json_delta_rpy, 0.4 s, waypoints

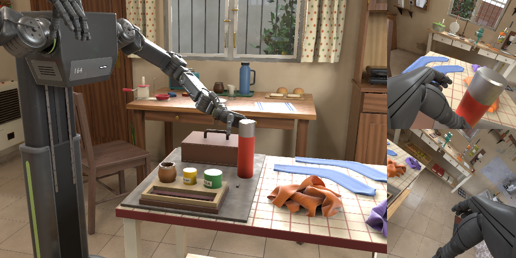R 398 -350 1284, 0 0 -100, 100 0 0, 81, tips 13 -10 103, 18 89 104, 3 90 105, -11 90 102, -24 88 86. L 551 280 933, 52 -66 -54, -78 -62 0, 78, tips 12 6 105, 17 -85 106, 4 -85 105, -11 -85 102, -23 -83 88. Base. Camera 1036 -952 1305, -47 84 -26, 88 48 0

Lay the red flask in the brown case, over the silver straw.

{"right": {"position": {"x": -0.1, "y": -0.6, "z": -0.2}}, "left": {"position": {"x": 36.2, "y": -43.0, "z": -43.4}, "rotation": {"roll": -0.4, "pitch": -0.2, "yaw": 0.4}, "thumb": {"thumb_x": 0.1, "thumb_y": -0.5, "thumb_z": 0.1}, "index": {"index_x": -0.1, "index_y": 0.0, "index_z": 0.0}, "middle": {"middle_x": 0.0, "middle_y": -0.1, "middle_z": 0.0}, "ring": {"ring_x": 0.1, "ring_y": 0.3, "ring_z": -0.2}, "little": {"little_x": -0.2, "little_y": -1.1, "little_z": -0.7}}}
